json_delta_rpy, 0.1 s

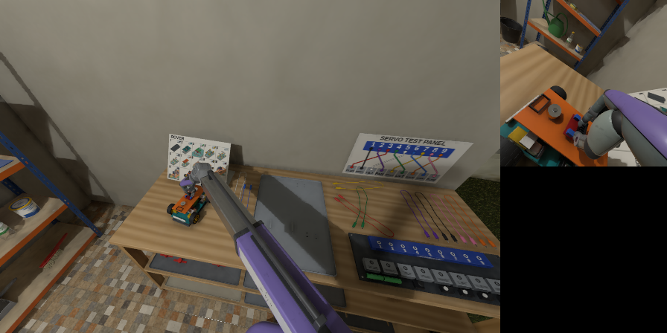R 633 616 917, 0 -1 -100, 23 97 -1, 0, tips 16 33 121, 17 57 121, 7 35 84, -8 30 76, -18 32 68. Base. Camera 39 185 1679, 75 13 -65, 17 -99 0

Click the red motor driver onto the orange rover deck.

{"arm": {"position": {"x": 0.0, "y": 0.1, "z": 0.4}, "grip": 0.13, "thumb": {"thumb_x": -0.5, "thumb_y": -6.9, "thumb_z": 0.4}, "index": {"index_x": -0.5, "index_y": 7.6, "index_z": 0.5}, "ring": {"ring_x": 0.0, "ring_y": 1.1, "ring_z": 1.5}}}
